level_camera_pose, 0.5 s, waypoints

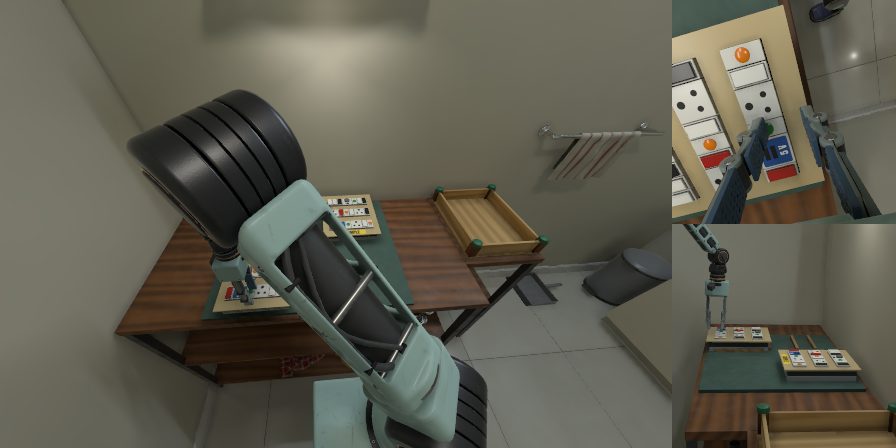R -256 608 334, 1 100 -4, 8 -4 -100, 41. Base. Camera 710, 0 70 71, 100 0 0
R436652333501600496508496400041 B500500500

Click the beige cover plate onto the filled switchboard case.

R435654356501600499508499400062
